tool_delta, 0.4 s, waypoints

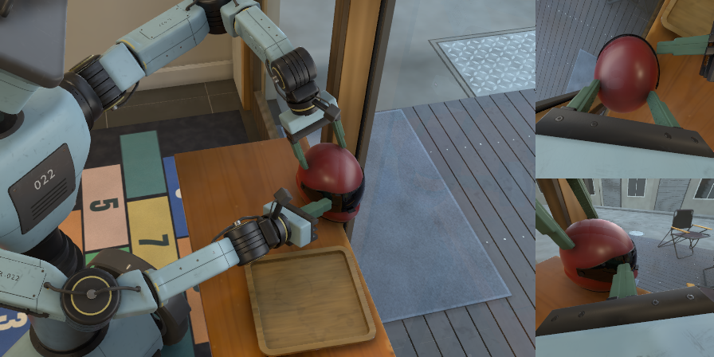R 136 978 852, 76 18 62, 65 -25 -72, 0. L 133 926 954, 33 93 -13, -86 24 -45, 83. Camera 1794, 1 73 69, 100 -2 0

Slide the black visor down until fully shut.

R500505476501500500538 L499501501498499501527
